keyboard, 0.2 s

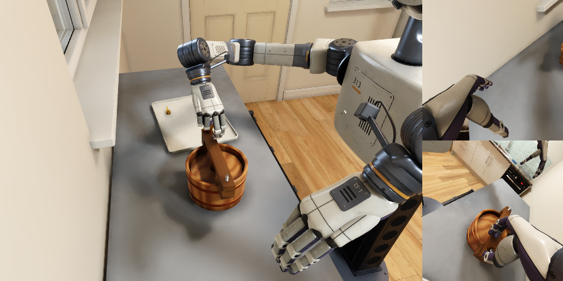R 4 533 713, 0 100 0, 38 0 -93, 38, tips 16 20 124, 24 73 125, 6 73 125, -10 41 66, -21 39 60. L 156 411 263, 0 100 0, 98 0 21, 96, tips 15 12 123, 21 -106 124, 4 -106 125, -13 -107 122, -28 -104 102. Camera 694, 0 63 78, 100 0 0

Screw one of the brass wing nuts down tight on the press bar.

R> a4 r2 w4 e2 x5 thumb -1 -2 0 index 0 -2 0 middle 0 -2 0
